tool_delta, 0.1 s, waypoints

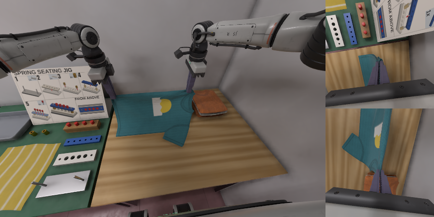R 138 346 474, -1 100 7, -12 -7 99, 3. L -247 345 423, -1 100 7, -12 -7 99, 4. Base. Head -7 46. Camera 1282, 0 72 70, 100 0 0

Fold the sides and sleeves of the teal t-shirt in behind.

R494504471494500500498 L494504472494500500496 B501500500 E502499
